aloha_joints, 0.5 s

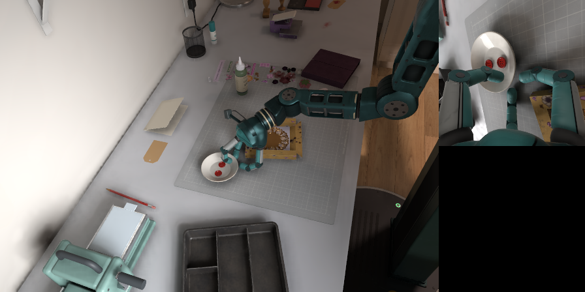R joints 0 -2 84 77 -46 94, 487 136 760, 40 41 -82, -57 -59 -57, 30, tips 0 -24 136, 20 11 136, -20 12 136. Torso joints 689. Camera 228 733 1596, 29 -59 -75, -94 -33 -11
[0.003, -0.043, 1.473, 1.338, -0.795, 1.637, 0.20, 0.000, -0.024, 0.136, 0.020, 0.011, 0.136, -0.020, 0.012, 0.136, 0.689]

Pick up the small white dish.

[0.000, -0.033, 1.449, 1.353, -0.797, 1.614, 0.17, 0.000, -0.019, 0.136, 0.017, 0.009, 0.137, -0.016, 0.009, 0.137, 0.688]
